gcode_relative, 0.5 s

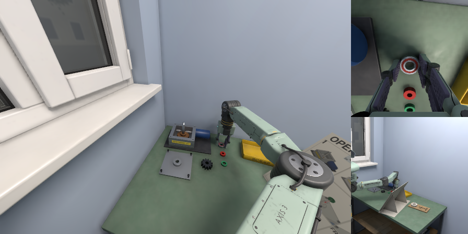R 849 -76 19, 0 0 -100, 9 -100 0, 38. Base. Camera 242 27 535, 82 26 -51, 30 -95 0

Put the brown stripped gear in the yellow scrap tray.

G91 G1 X-0.3 Y0.5 Z3.0 A0.0 B0.0 C0.0 S50.3
